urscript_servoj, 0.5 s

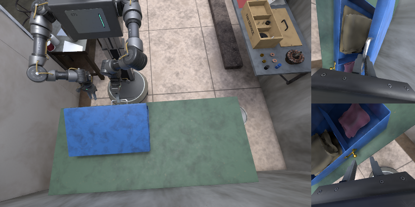R joints 73 14 -125 111 -61 -57 32, 440 -144 146, 47 -1 -88, -39 -90 -20, 39. L joints 92 7 -125 115 -69 -52 110, 529 102 277, 65 -3 -76, 76 0 65, 10. Torso joints 941. Base. Camera 952 371 1333, -34 0 -94, 7 100 -3
servoj([1.2781, 0.2457, -2.1868, 1.9333, -1.0728, -0.9902, 0.5670]) # right
rq_move(165) # right
servoj([1.5979, 0.1164, -2.1823, 1.9989, -1.2043, -0.9026, 1.9156]) # left
rq_move(232) # left
set_torso([0.941])
set_base([0.000, 0.000, 0.0000])

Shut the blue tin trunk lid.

servoj([1.2800, 0.2439, -2.1852, 1.9346, -1.0788, -0.9882, 0.5728]) # right
servoj([1.3808, 0.0519, -2.3003, 1.8735, -1.1663, -1.1384, 1.9314]) # left
rq_move(239) # left
set_torso([0.940])
set_base([0.000, 0.000, -0.0002])
